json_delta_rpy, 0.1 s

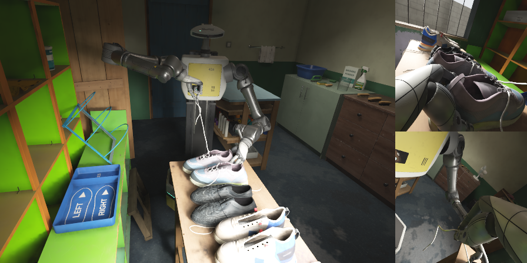R 398 -63 495, 3 18 -98, -27 95 16, 0, tips 18 47 134, 18 56 136, 7 48 68, -11 47 60. L 648 81 237, 7 -78 -63, -100 -7 -3, 66, tips 11 -6 134, 27 -87 136, 8 -88 135, -11 -91 131. Base. Camera 1611 -123 869, -90 6 -43, 4 100 5

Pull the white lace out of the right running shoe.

{"right": {"position": {"x": -11.1, "y": 6.5, "z": -7.2}, "rotation": {"roll": 1.2, "pitch": 0.2, "yaw": 0.4}}, "left": {"grip": 0.49}}
